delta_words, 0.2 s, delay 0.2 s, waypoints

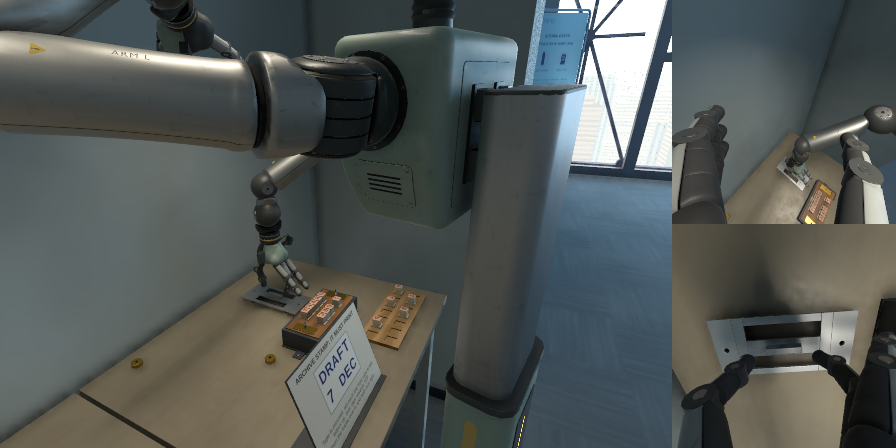R -200 586 981, 1 100 0, 89 -1 -46, 65, tips 0 -43 145, 23 99 132, 0 41 147, -23 103 129. L -273 -35 818, -14 43 89, 99 1 15, 126, tips 0 76 145, 23 -74 147, 0 -74 147, -23 -74 147. Base. Camera 1423, -1 37 93, 100 3 0

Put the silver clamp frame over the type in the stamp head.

R down 4 open 1t500500500i500504496m500500500r500501500 L right 0 tipaway 0 B500500500
